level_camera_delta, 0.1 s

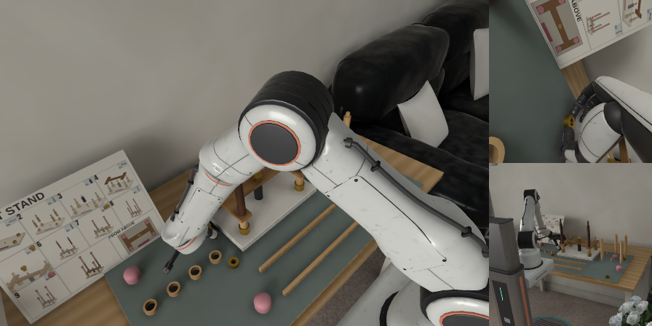R -188 767 600, 39 85 37, -65 -3 76, 12, tips 23 42 154, 25 90 156, 9 61 103, -14 57 92, -30 56 83. Base. Camera 781, -6 65 76, 100 9 0

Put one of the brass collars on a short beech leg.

R500489500500500500488t502506498i501495498m500500495r500500496l501501496 B500500500
